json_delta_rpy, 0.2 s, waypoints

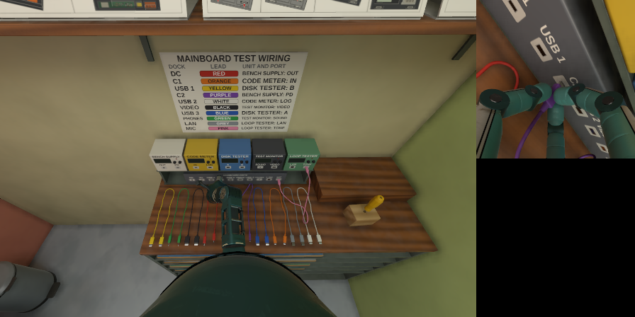R 601 87 58, 79 0 -62, 31 -86 40, 7, tips 0 -14 152, 6 3 148, -13 7 152. Base. Head 0 50. Camera 106 0 837, 64 0 -77, 0 -100 0

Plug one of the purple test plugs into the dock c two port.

{"arm": {"position": {"x": 4.8, "y": -0.7, "z": 1.3}, "rotation": {"roll": 0.0, "pitch": -0.2, "yaw": 0.0}, "grip": 0.00, "thumb": {"thumb_x": 0.0, "thumb_y": 17.8, "thumb_z": -9.8}, "index": {"index_x": -14.1, "index_y": -8.2, "index_z": -9.9}, "middle": {"middle_x": 20.4, "middle_y": -15.2, "middle_z": -14.8}}, "base": {"forward": 0.3, "left": 0.0, "turn_left": 0.0}, "head": {"pan": -0.2, "tilt": -0.8}}
